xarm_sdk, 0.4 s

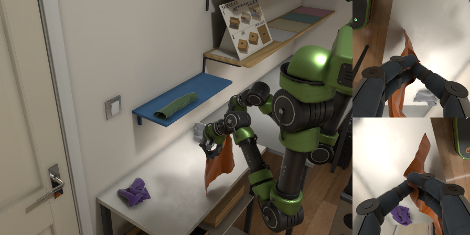R 466 -92 294, 21 1 -98, -96 21 -20, 0, tips 0 -4 146, 12 4 147, -12 7 147. L 447 90 258, 21 -13 -97, 95 27 17, 0, tips 0 7 146, 12 -1 147, -12 -3 148. Camera -189 1071 1093, 55 -67 -50, -76 -64 1
right.set_servo_cartesian([465.7, -91.8, 293.5, -168.5, 3.1, -101.8])
right.set_gripper_position(0)
right.move_thumb(0.0, -4.4, 145.6)
right.move_index(11.5, 3.8, 146.8)
right.move_middle(-11.5, 7.3, 147.2)
left.set_servo_cartesian([446.7, 89.8, 257.6, 170.1, 10.4, 103.9])
left.set_gripper_position(0)
left.move_thumb(0.0, 7.0, 146.1)
left.move_index(11.5, -1.4, 147.2)
left.move_middle(-11.5, -2.9, 147.7)

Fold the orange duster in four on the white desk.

right.set_servo_cartesian([441.3, -96.1, 283.5, -170.3, -0.1, -92.2])
right.move_thumb(0.0, 7.9, 139.5)
right.move_index(11.5, -5.4, 142.5)
right.move_middle(-11.5, -3.5, 142.4)
left.set_servo_cartesian([430.2, 98.9, 282.1, 170.3, 0.5, 95.2])
left.set_gripper_position(1)
left.move_thumb(0.0, -5.9, 140.3)
left.move_index(11.5, 7.9, 143.3)
left.move_middle(-11.5, 8.2, 142.0)
